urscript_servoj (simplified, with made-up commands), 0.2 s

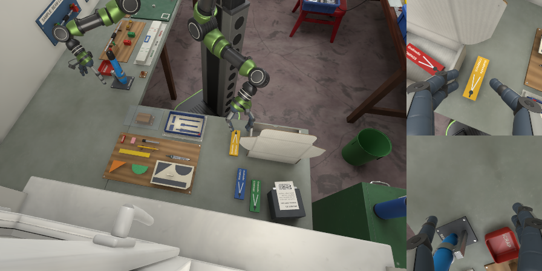R joints 14 22 63 38 -103 56, 576 -259 107, 10 7 -99, 35 -93 -3, 126, tips 0 -75 146, 12 74 147, -12 74 147. L joints 93 -25 111 50 -92 43, 195 490 124, 29 41 -86, 84 -54 3, 53, tips 0 36 146, 12 -35 147, -12 -34 147. Torso joints 768. Base. Camera 612 769 974, -27 -37 -89, -78 63 -3
right: servoj([0.2361, 0.3761, 1.1069, 0.6656, -1.8022, 0.9796])
right: rq_move(0)
right: set_thumb([0.000, -0.075, 0.146])
right: set_index([0.012, 0.074, 0.147])
right: set_middle([-0.012, 0.074, 0.147])
left: servoj([1.6255, -0.4358, 1.9445, 0.8687, -1.6017, 0.7438])
left: rq_move(147)
left: set_thumb([0.000, 0.036, 0.146])
left: set_index([0.012, -0.035, 0.147])
left: set_middle([-0.012, -0.034, 0.147])
set_torso([0.768])
set_base([0.000, 0.000, 0.0000])

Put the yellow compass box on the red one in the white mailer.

right: servoj([0.2359, 0.3755, 1.1081, 0.6658, -1.8024, 0.9801])
left: servoj([1.5521, -0.4622, 1.8507, 0.8544, -1.5297, 0.5065])
left: set_middle([-0.012, -0.035, 0.147])
set_base([0.000, 0.000, -0.0001])
